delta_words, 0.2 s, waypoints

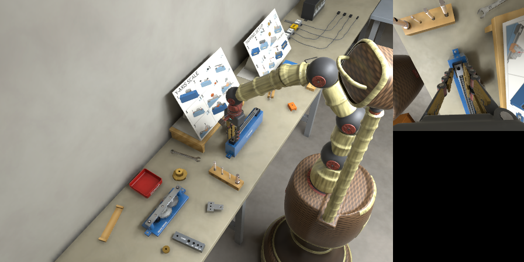R 97 1351 1146, -1 100 1, -66 -1 75, 26. Base. Camera 1472, -5 75 66, 100 7 0

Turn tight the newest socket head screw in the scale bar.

R left 3 away 1 ccw 32 B500500500
